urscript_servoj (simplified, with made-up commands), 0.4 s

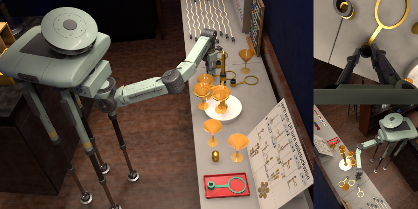R joints -15 104 -89 68 -78 96 31, 633 473 904, 1 0 -100, 79 -61 0, 28. Torso joints 597. Base. Camera 1097 -1020 2209, -35 62 -70, 91 38 -12
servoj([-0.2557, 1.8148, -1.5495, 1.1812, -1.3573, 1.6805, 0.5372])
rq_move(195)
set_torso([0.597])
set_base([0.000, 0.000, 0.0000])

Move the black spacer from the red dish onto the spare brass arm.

servoj([-0.2547, 1.8135, -1.5497, 1.1827, -1.3573, 1.6789, 0.5368])
rq_move(150)
set_base([0.000, 0.000, 0.0001])
